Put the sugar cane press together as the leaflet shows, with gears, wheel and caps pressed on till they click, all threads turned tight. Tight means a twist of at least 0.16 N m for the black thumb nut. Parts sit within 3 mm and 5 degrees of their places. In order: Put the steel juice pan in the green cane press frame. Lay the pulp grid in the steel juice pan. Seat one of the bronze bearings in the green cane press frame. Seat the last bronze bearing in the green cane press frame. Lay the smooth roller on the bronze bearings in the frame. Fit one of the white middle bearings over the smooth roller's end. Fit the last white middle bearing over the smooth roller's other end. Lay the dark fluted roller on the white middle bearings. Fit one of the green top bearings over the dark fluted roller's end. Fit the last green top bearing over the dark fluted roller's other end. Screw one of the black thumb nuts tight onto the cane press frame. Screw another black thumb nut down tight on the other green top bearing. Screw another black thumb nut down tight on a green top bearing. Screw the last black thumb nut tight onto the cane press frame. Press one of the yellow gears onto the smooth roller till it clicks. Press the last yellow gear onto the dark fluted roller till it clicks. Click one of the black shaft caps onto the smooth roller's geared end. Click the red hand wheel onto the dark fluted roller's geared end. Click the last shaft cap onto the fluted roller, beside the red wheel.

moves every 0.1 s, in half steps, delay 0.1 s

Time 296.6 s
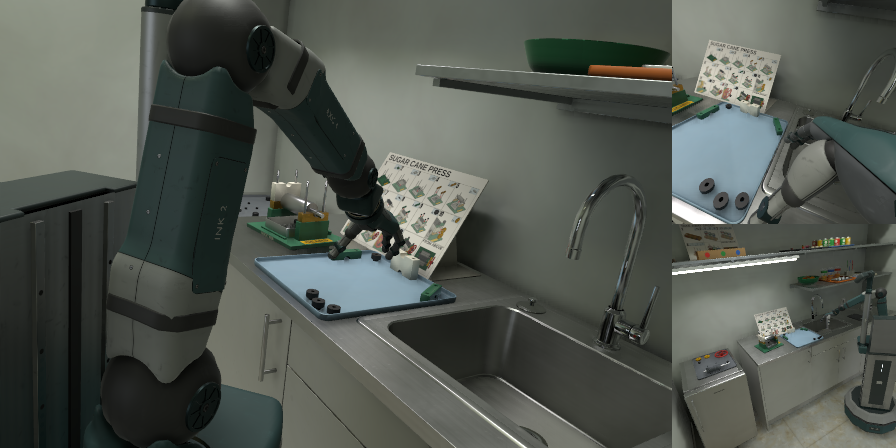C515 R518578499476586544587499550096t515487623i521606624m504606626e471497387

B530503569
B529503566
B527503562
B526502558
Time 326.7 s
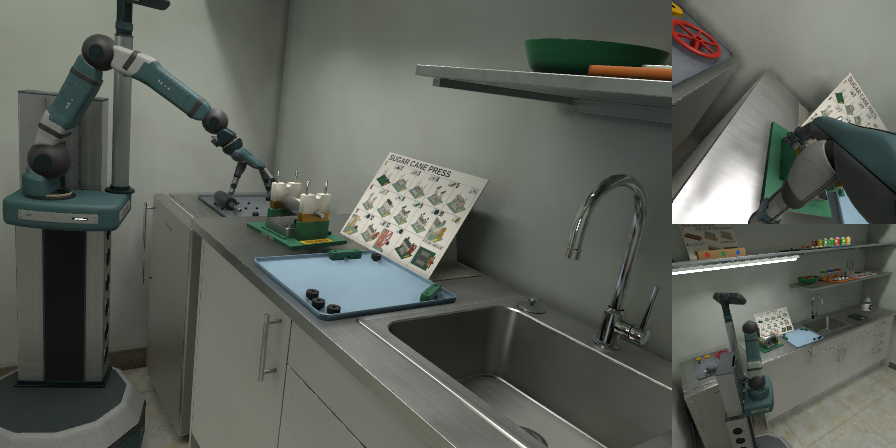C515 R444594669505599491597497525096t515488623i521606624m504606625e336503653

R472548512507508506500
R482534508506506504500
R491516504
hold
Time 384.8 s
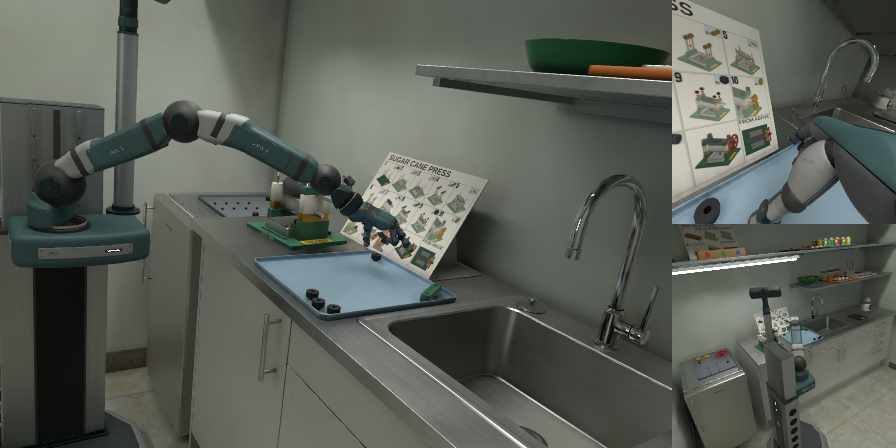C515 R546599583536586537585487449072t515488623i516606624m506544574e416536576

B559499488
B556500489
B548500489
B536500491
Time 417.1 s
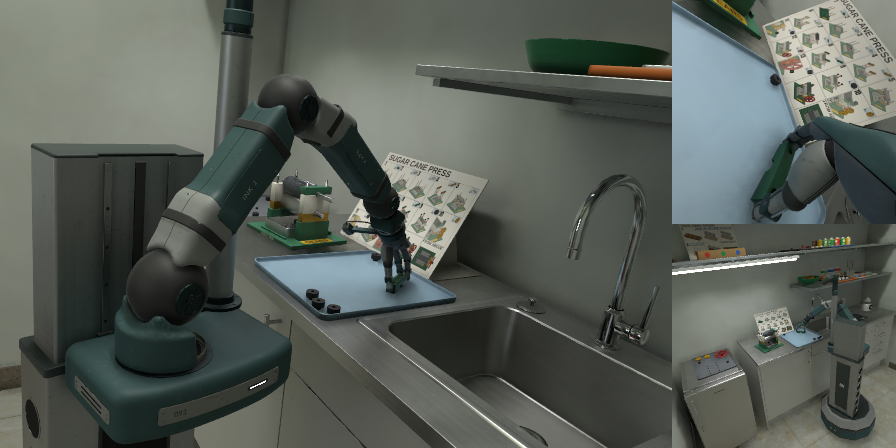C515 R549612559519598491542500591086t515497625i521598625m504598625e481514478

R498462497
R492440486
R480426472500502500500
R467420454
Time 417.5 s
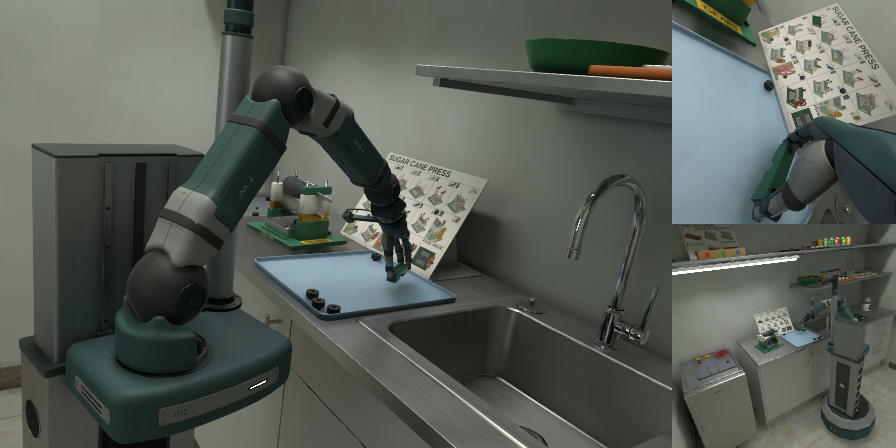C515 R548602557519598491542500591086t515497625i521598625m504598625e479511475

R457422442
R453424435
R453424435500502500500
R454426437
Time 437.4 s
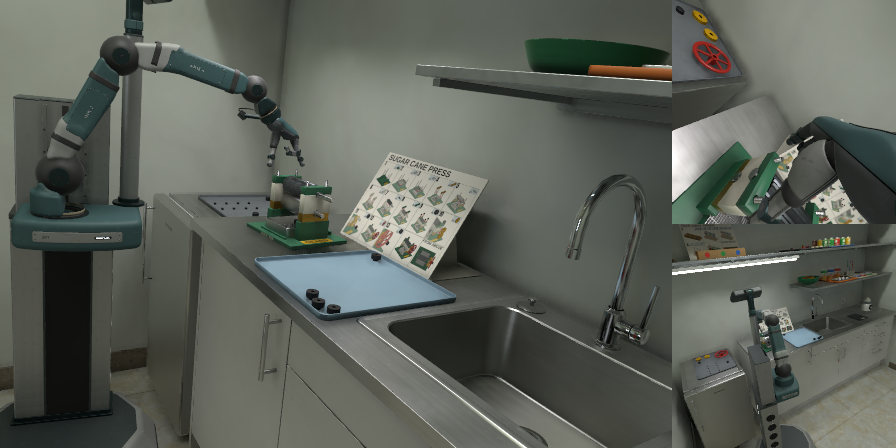C515 R470566665514597482578500563072t515488623i515605624m506544574e361504620

E455498
E421495
E390493
E370492
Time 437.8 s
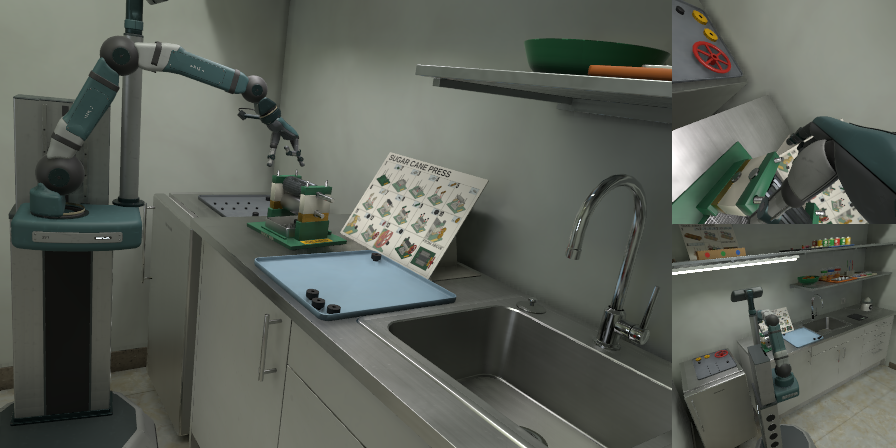C515 R470566665514597482578500563072t515488623i515605624m506544574e361504620

E363492
E371492
E392493
E426495
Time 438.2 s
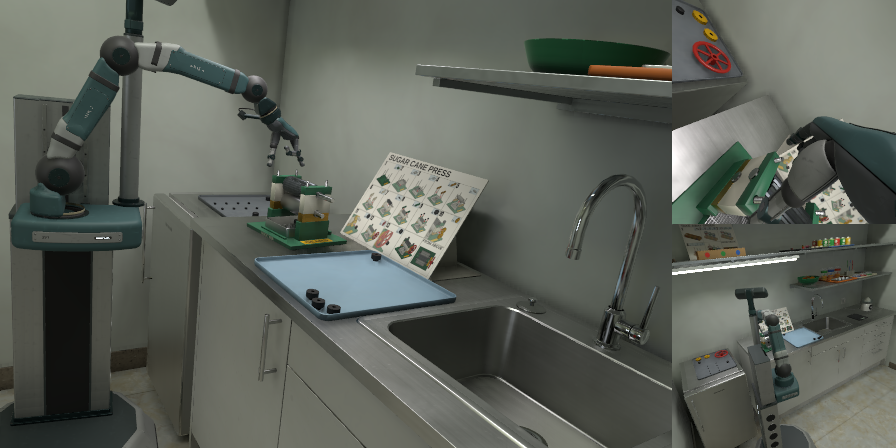C515 R470566665514597482578500563072t515488623i515605624m506544574e361504620

hold
hold
hold
hold
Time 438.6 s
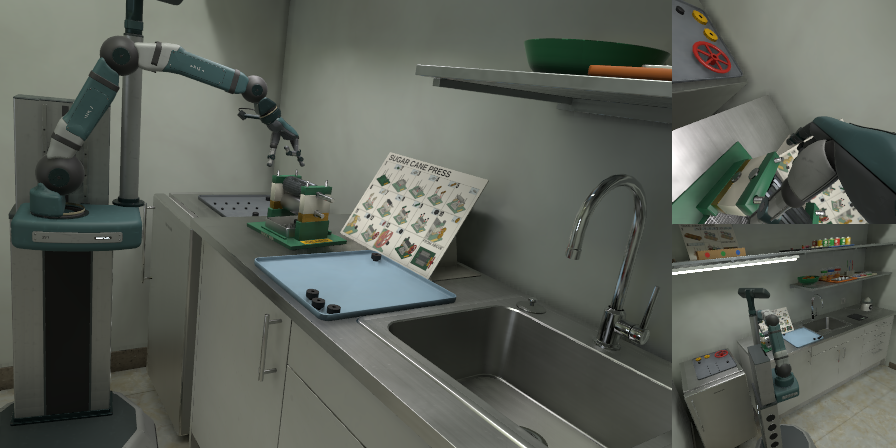C515 R470566665514597482578500563072t515488623i515605624m506544574e361504620

hold
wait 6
R500500496t500501501i500498501
R508496471500508500500t500512502i500482502
R518492441503516501500t500513502i500483502
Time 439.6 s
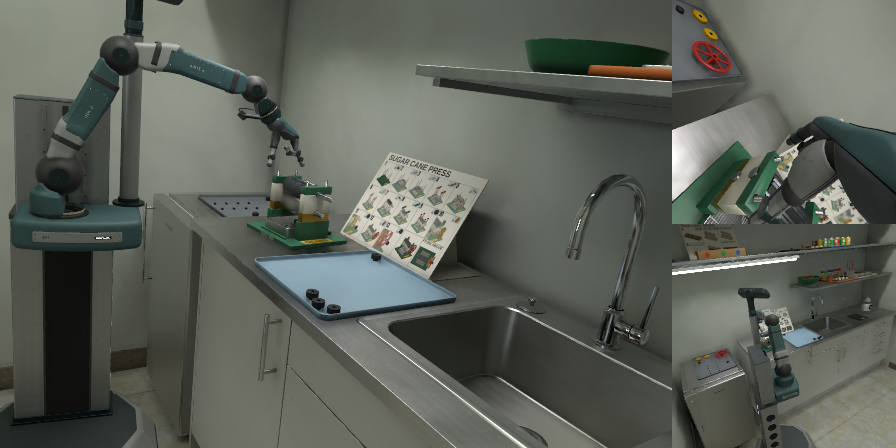C515 R471566664514597482578500563071t515488623i515604624m506544574e361504620

R523490416505522502500t500514501i500487500
R525490398505526502500i500491499
R524490390505528502500i500489500
R520488387505530502500t500503498i500488500
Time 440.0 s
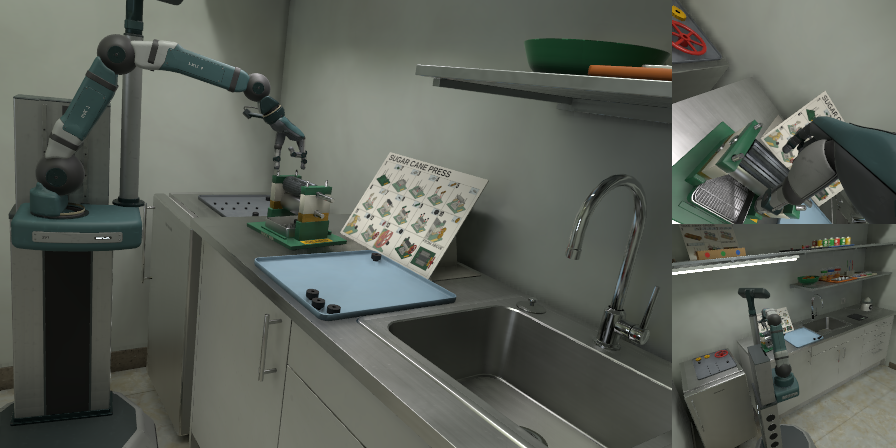C515 R475564646510598483588500548045t515504626i515585625m506544574e361503616

R516488387505528502500t500509499i500495500
R512490386504528500500t500511500i500495500
R511494384504528500500t500512500
R513498384505530502500t500503500i500495499
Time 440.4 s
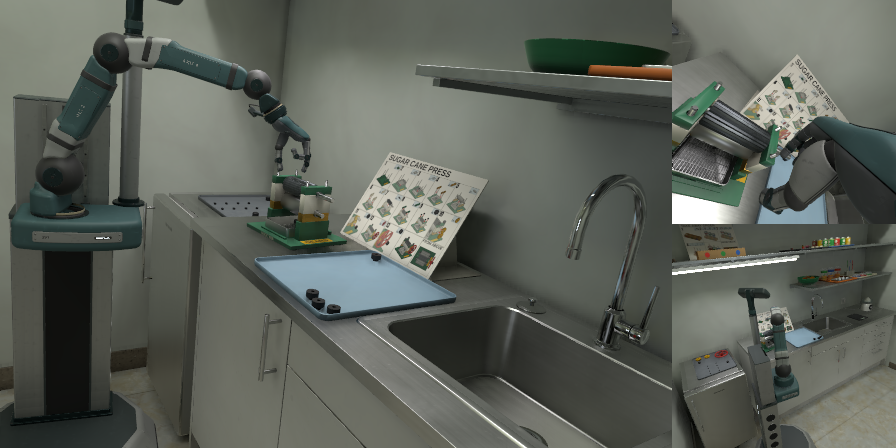C515 R478562623505599486596499529032t515513624i515576625m506544574e361502610

R518508386505528502500t501515498i502482496m500500498
R523518388504528500500t500501500i500499500m501500500
R528528390504526500500t501513498i501490498m500500499
R532534393504524499500t500497501i499510502m500500501
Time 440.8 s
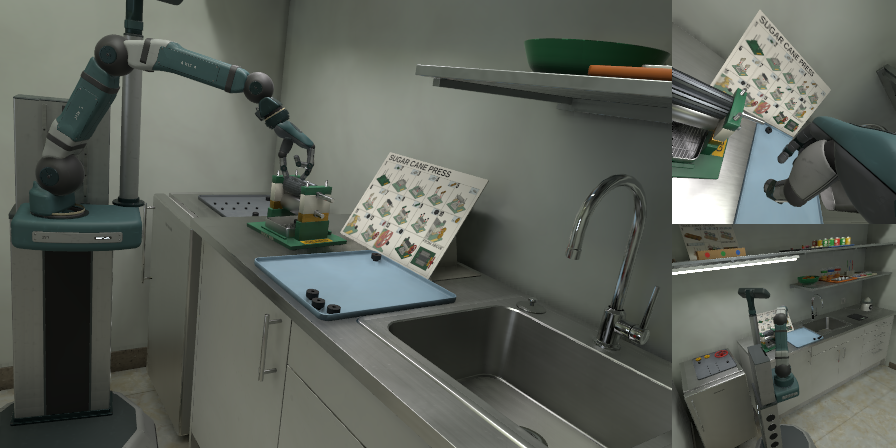C515 R482565600501599490600499508018t516522624i516567624m506544573e364504605

R536542398504522499500i499507501
R536546400504522499500t499494501
R535548403504520499500
R533548402504520499500
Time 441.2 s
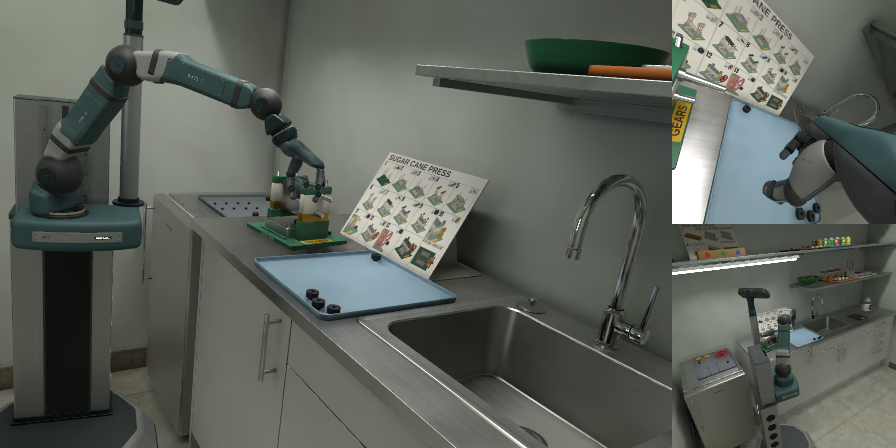C515 R490574579500600493600499491023t515520624i515574625m506544574e373509599

R528546401504520499500
R526546400504520499500
R523546399504520499500
R518546398504518499500
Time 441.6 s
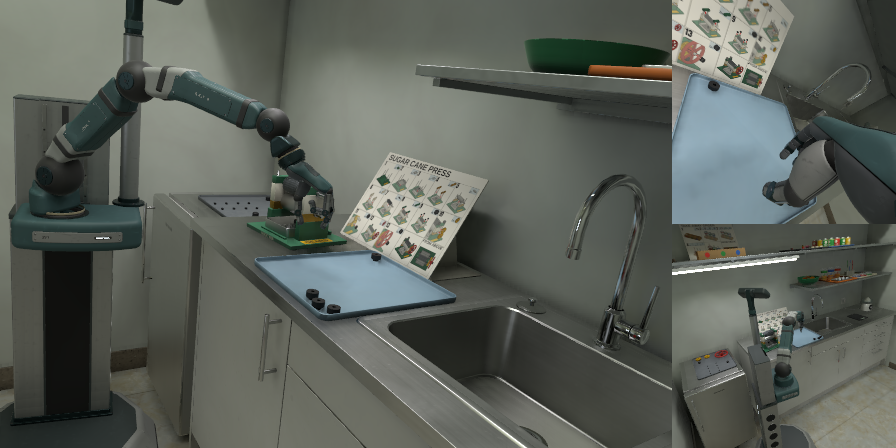C515 R496584559499600496597500476024t515519624i515574625m506544574e383517591

R515544400502518499500
R512542403503518497500
R509538413501516497500
R506530427501512497500
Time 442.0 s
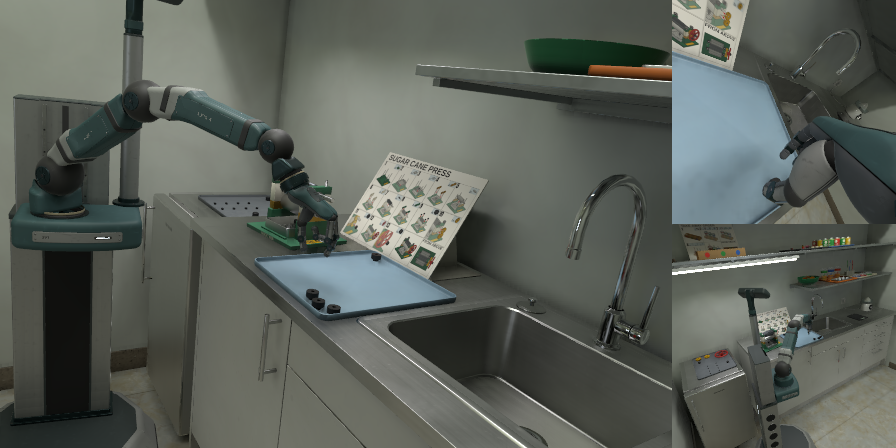C515 R499593538499600499593500462024t515519624i515574625m506544574e390527582

R502522445502510499500
R500516461502508499500
R499508477
hold
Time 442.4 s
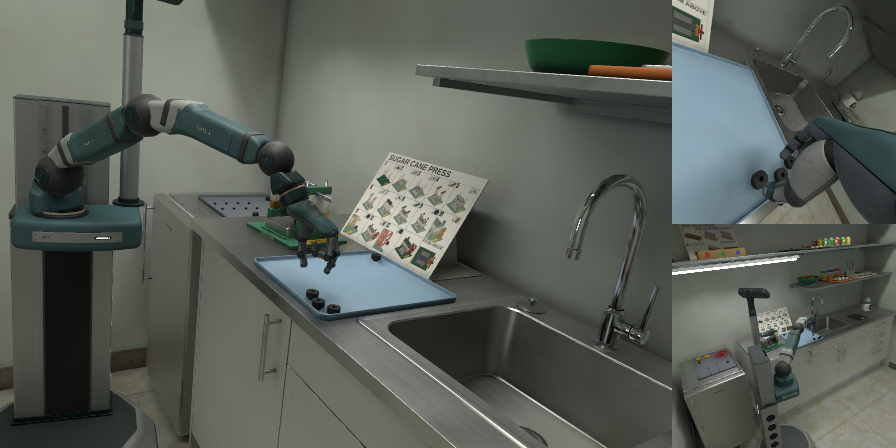C515 R500598528500600500590501456024t515519624i515574625m506544574e393535576

hold
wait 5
R501500502
hold
R500500500
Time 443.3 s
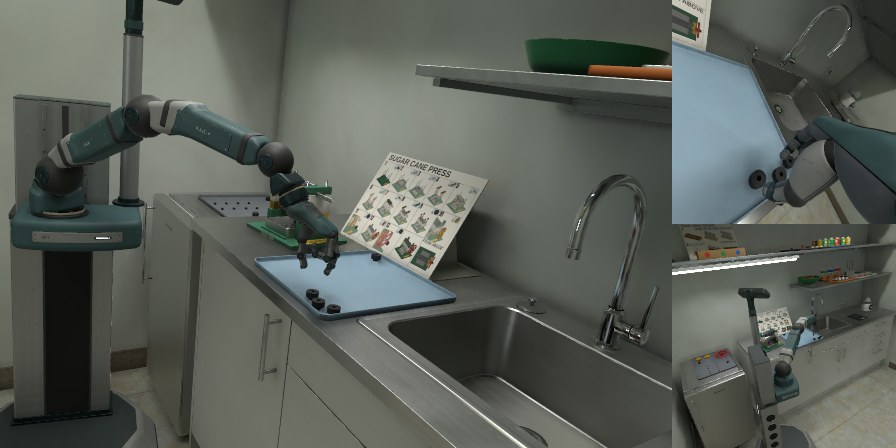C515 R500598528500600500590500456024t515519624i515574625m506544574e394535575

hold
R500504500
R500524500
R498546501
R498554501
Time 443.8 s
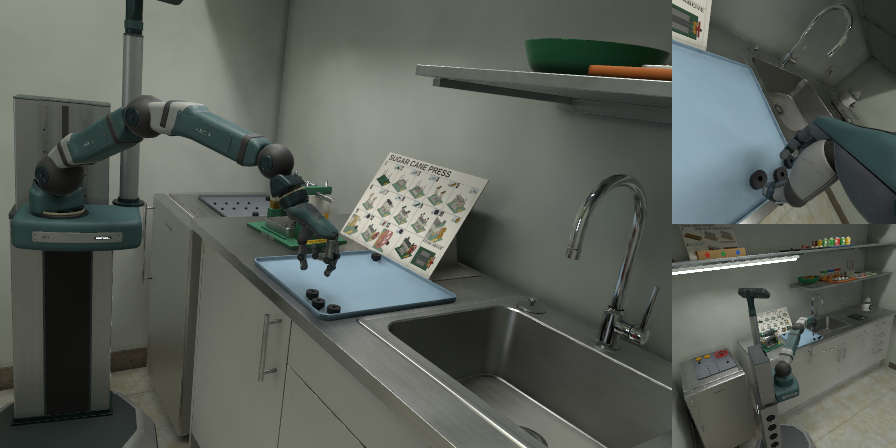C515 R500600528500600500590500456024t515519624i515574625m506544574e394536575

R500548500
R500540500
R500534500
R498520501
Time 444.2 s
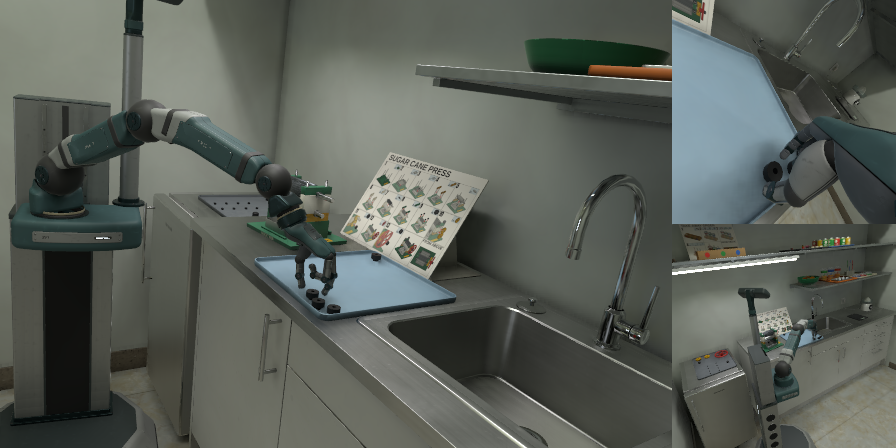C515 R500610528500600500590500456024t515519624i515574625m506544574e395538575

hold
hold
R500500500
hold
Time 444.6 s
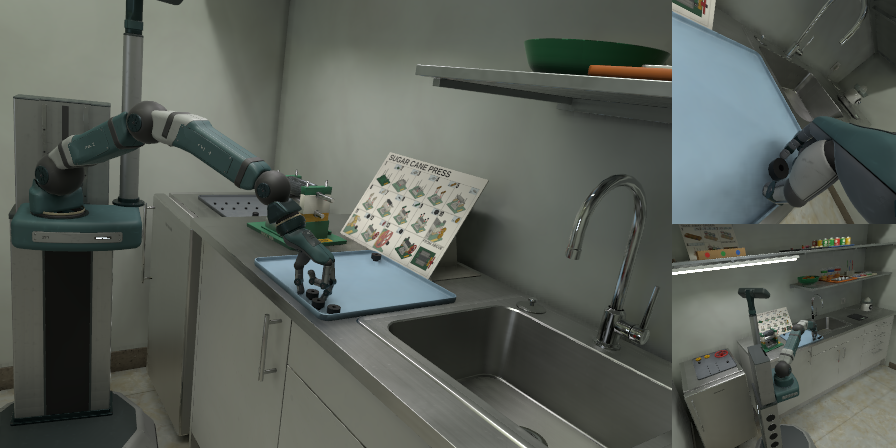C515 R500613528500600500590500456024t515519624i515574625m506544574e395538574

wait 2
Rt500512500i500489500
Rt500504500i500497500
Rt501510498i501492498m500500498
Rt500505500i500494500m500500501
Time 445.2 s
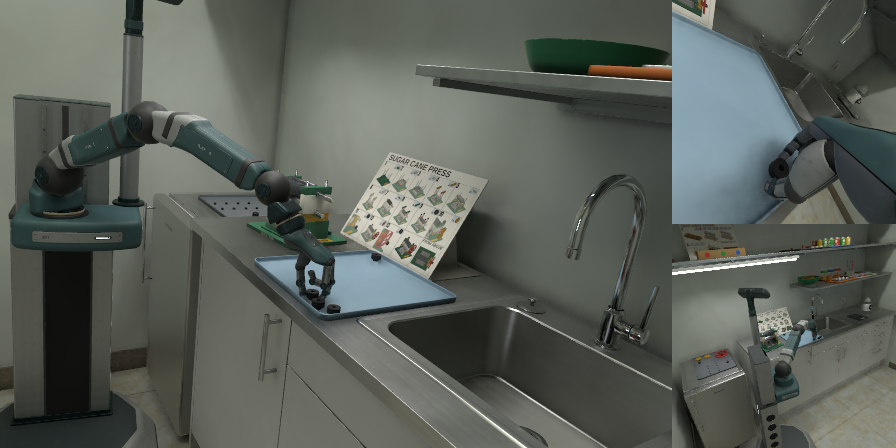C515 R500613528500600500590500456015t515526625i515568626m506544574e395539574

Rt500503500i500497500m500500501
Rt499500500i499500500m500500501
Rt501507498i501494498m500500498
Rt501513496i502488496m500500497
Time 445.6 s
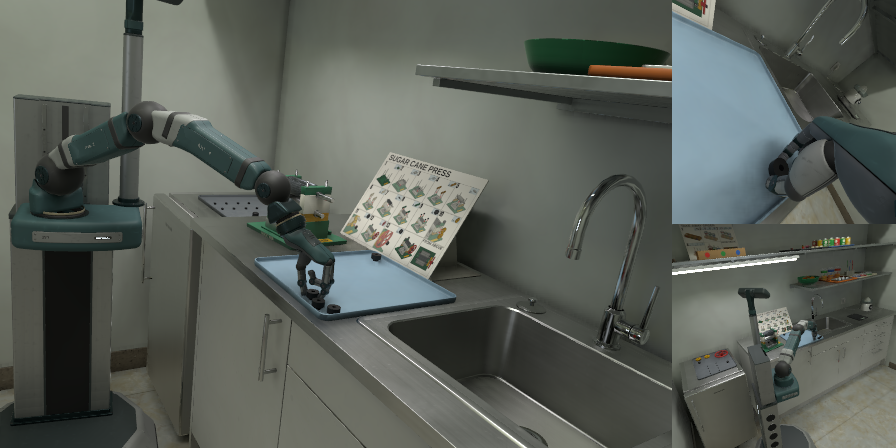C515 R500612528500600500590500456012t515528624i515566625m506543574e395538574

Rt501514496i502487496m500500497
Rt501516496i502485496m500500497
R500494500t501515496m500500497
R500484500m500500497
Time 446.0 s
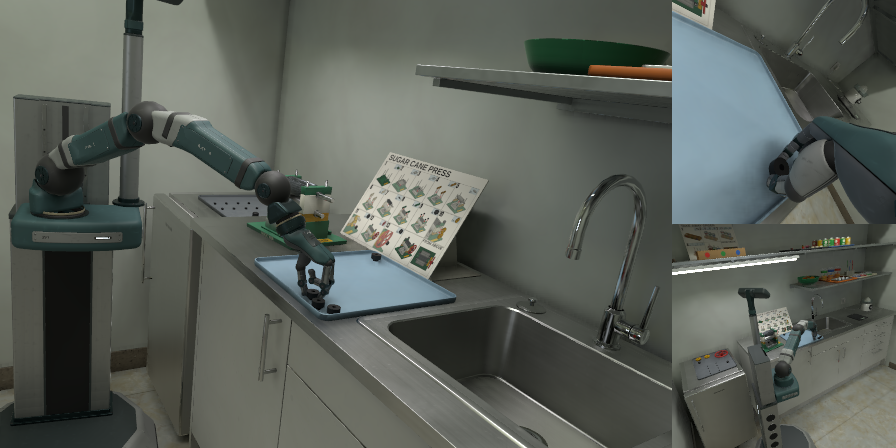C515 R500613528500600500590500456010t515529624i516565625m506544571e395539574

R500474500i502485495m500500497
R498468501m500500497
R498468501
R500472500m500500497
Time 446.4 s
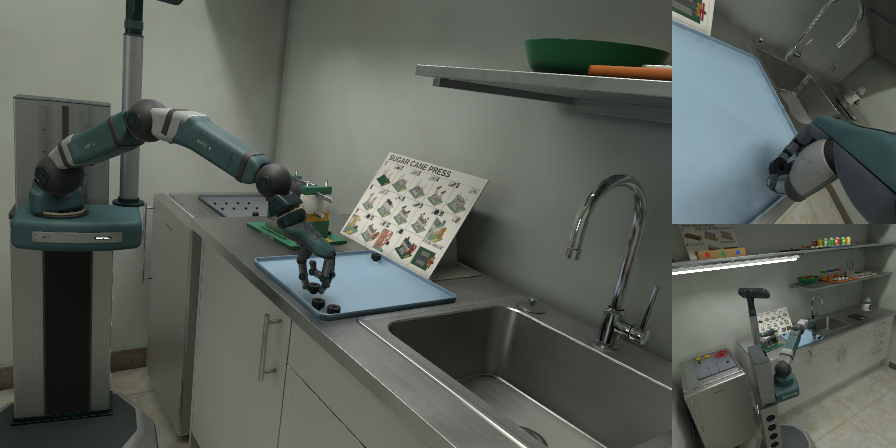C515 R500608528500600500590500456010t515530624i516565625m506544567e395537575

R500480500
hold
Rm500501498
hold
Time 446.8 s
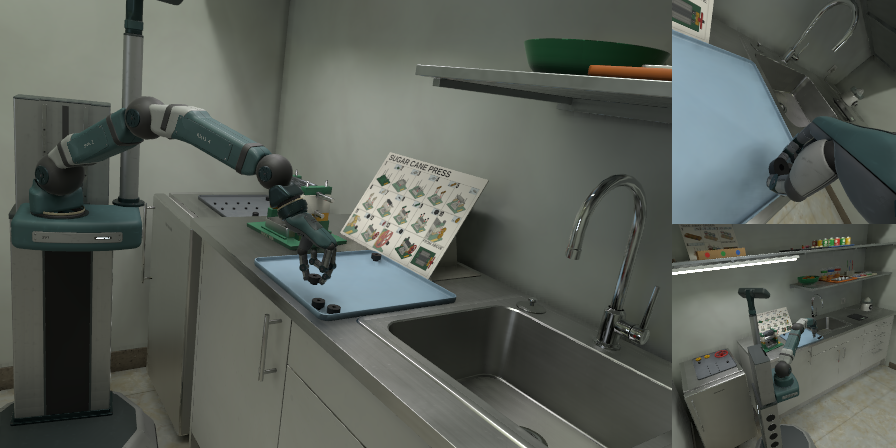C515 R500604528500600500590500456010t515530624i516565625m506544564e394536575

hold
hold
B500500505
B502500518
R501500502 B505500537
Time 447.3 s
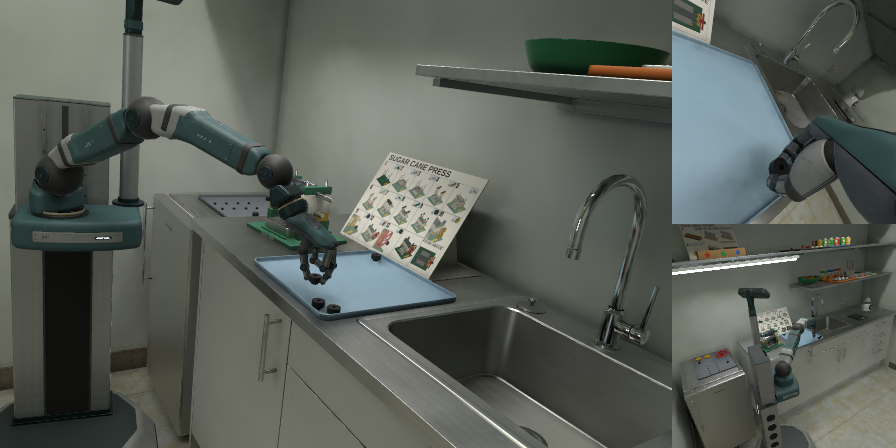C515 R501604530500600500590500457010t515530624i516565625m506545563e394536575

B508500552
R501500502 B509500560
B508500560
B507500554
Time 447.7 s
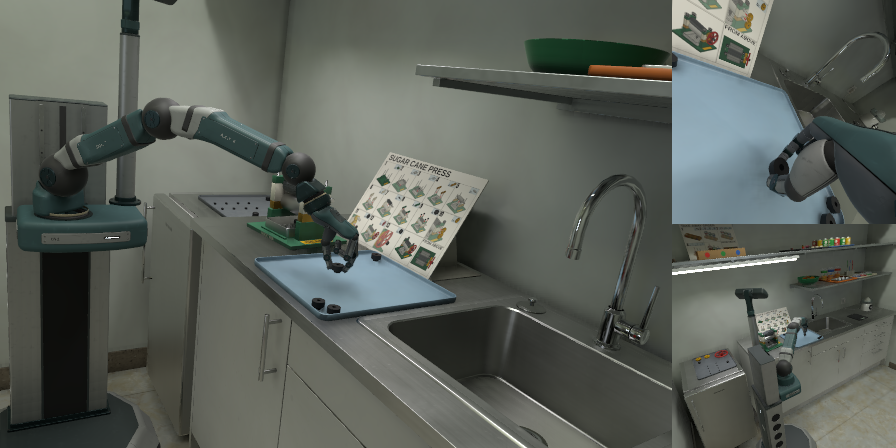C515 R515604555500600500596500472010t515530624i516565625m506545563e401536583

R500498500 B505500540
B503500522
R500500498
R498500496
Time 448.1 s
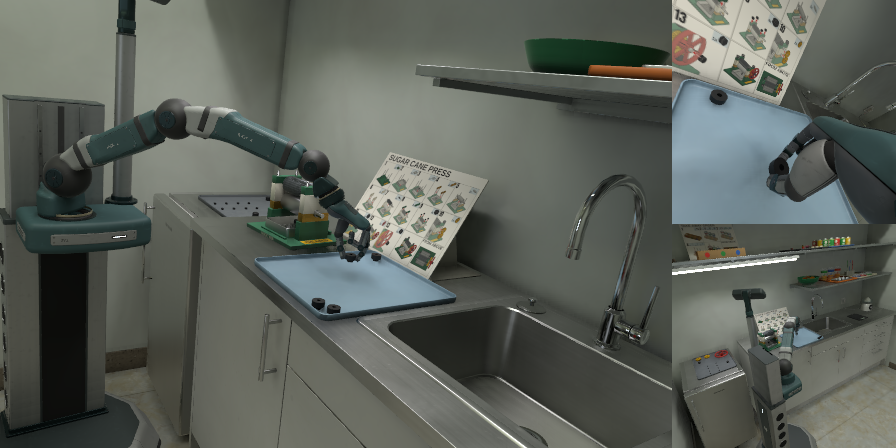C515 R521604573500600500598500482010t515530624i516565625m506545563e406536591

hold
hold
hold
R498480518500498500500
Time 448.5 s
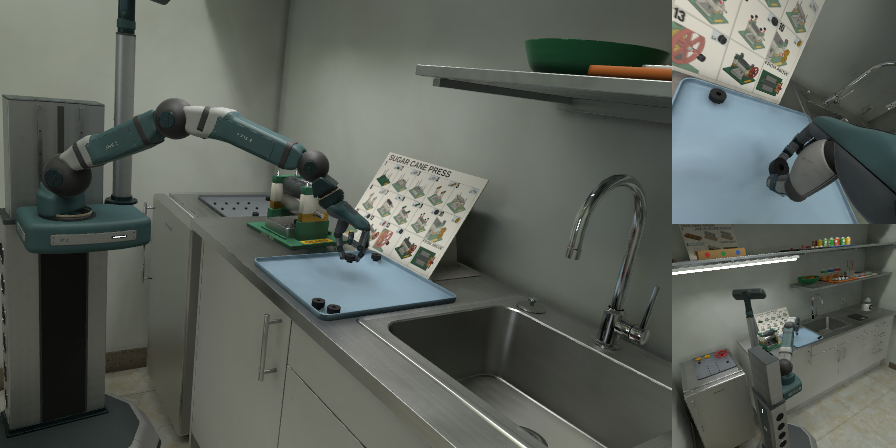C515 R521604572500600500598500481010t515530624i516565625m506545563e406536590

R496458539500494500500
R492436557500492500500
R491426563500490500500
R489424568500490500500
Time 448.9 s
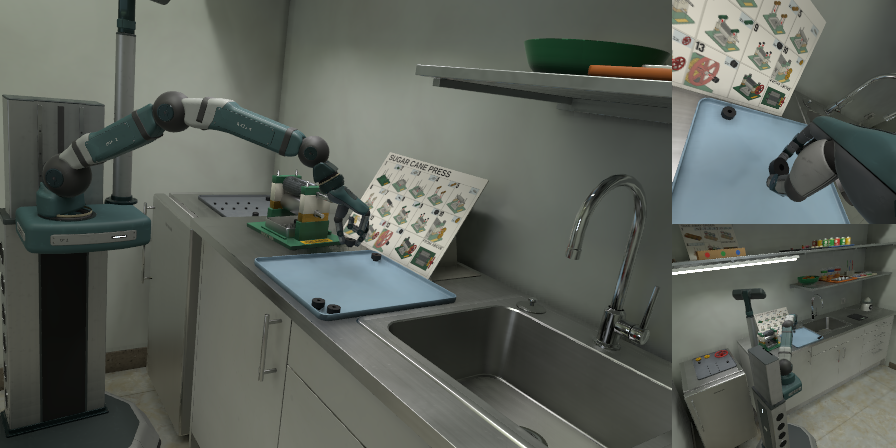C515 R520594581500600500599500485010t515530624i516565625m506545563e404532593

R487424570500490500500
R486426576502490500500
R482428576502490500500
R481436581500488502500
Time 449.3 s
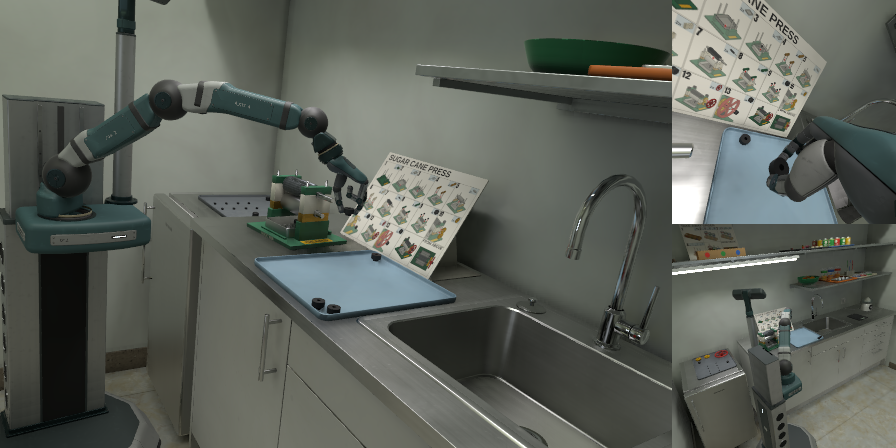C515 R517578596500600500600500493010t515530624i516565625m506545563e400526599

R477446587500486502500
R474458591500486500500
R468468594502486500500
R466478594502486500500
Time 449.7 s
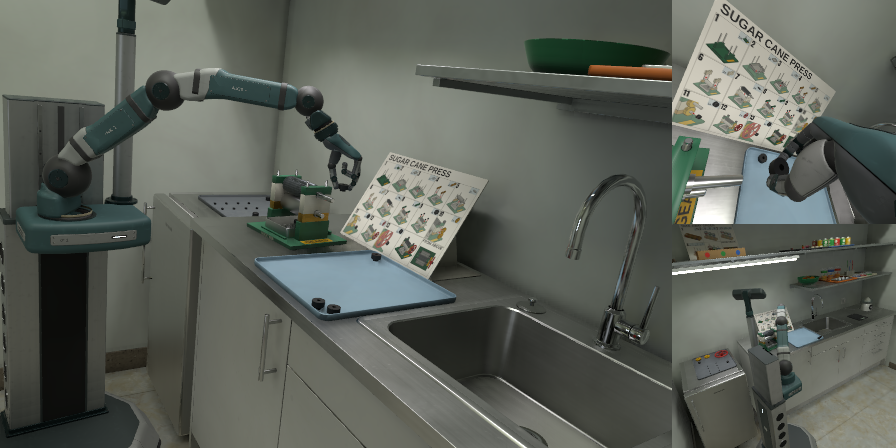C515 R512568614500600500600500503010t515530624i516565625m506545563e395521605

R466486590502486500500
R466494580500488500500
R469498566500490502500
R477500551500492502500
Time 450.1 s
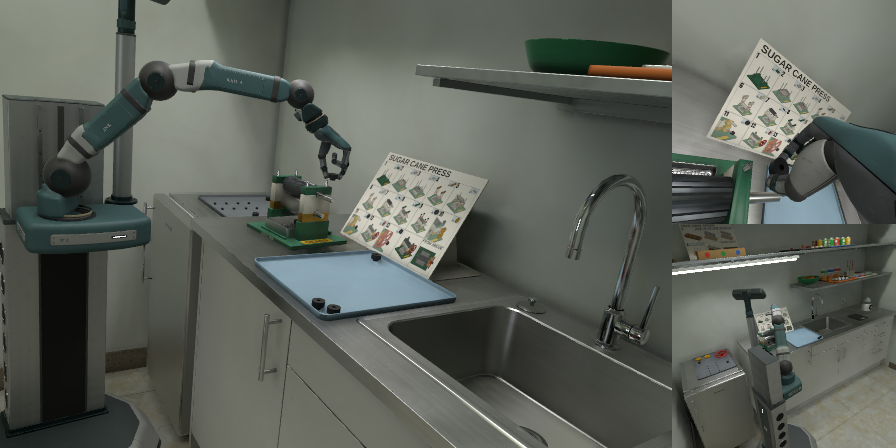C515 R505565632500600501599499513010t515530624i516565625m506545563e389516611

R484500536500494500500
R490500521
hold
hold
